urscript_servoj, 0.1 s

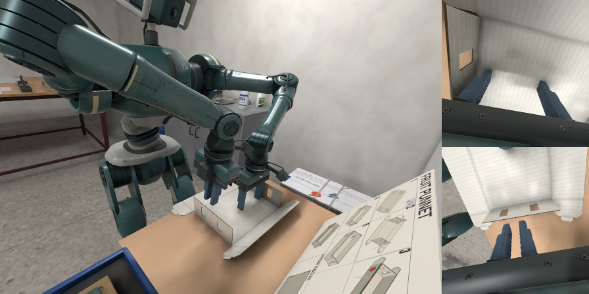R joints 110 20 -121 103 -70 64 -16, 402 -61 939, -9 1 -100, 100 -2 -9, 14. L joints 93 30 -119 105 -95 63 73, 412 115 844, 0 0 -100, -4 -100 0, 78. Torso joints 409. Base. Camera 696 -374 1274, -61 68 -41, 72 69 9
servoj([1.9219, 0.3467, -2.1153, 1.8052, -1.2183, 1.1204, -0.2840]) # right
rq_move(222) # right
servoj([1.6240, 0.5225, -2.0753, 1.8313, -1.6524, 1.0957, 1.2788]) # left
rq_move(75) # left
set_torso([0.409])
set_base([0.000, 0.000, 0.0000])

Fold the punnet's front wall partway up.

servoj([1.9620, 0.3455, -2.1252, 1.9923, -1.2822, 1.0600, -0.0910]) # right
servoj([1.6039, 0.5209, -2.0846, 1.8156, -1.6634, 1.0774, 1.2751]) # left
set_torso([0.408])
